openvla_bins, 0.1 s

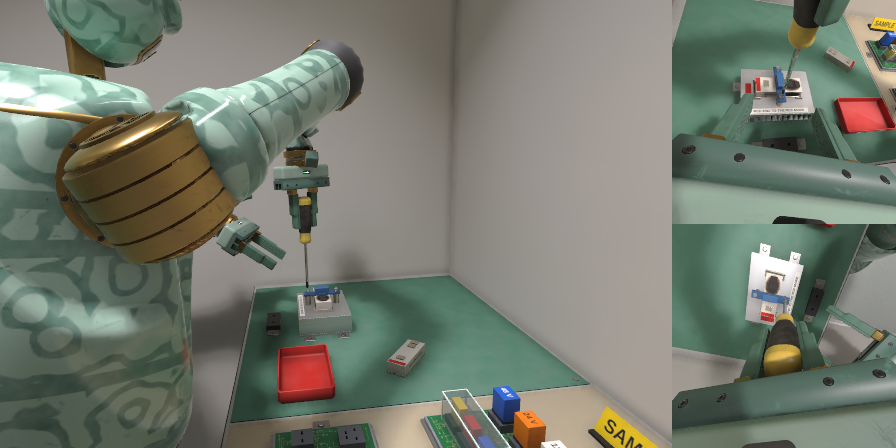R -68 -4 863, 5 99 15, -84 13 -53, 29. L -135 76 888, 84 55 0, -12 19 -97, 70. Base. Camera 388, -3 -98 -19

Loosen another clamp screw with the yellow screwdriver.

128 130 128 128 127 128 1 128 128 128 128 128 128 163 128 128 128
